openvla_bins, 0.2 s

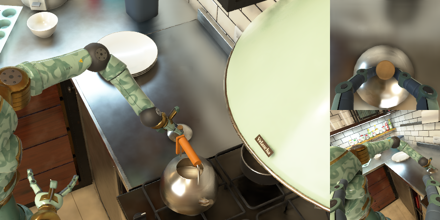R -243 143 1147, -6 -61 79, 97 16 19, 83, tips 0 -50 96, 0 49 97. L 48 64 1778, 53 25 81, 56 60 -56, 15, tips 0 13 96, 0 -13 96. Camera 1376, -1 -68 -74

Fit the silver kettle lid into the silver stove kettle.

128 128 128 128 128 128 255 128 128 128 128 128 128 127 127 128 128 128 128 0 128 128 128 128 128 128
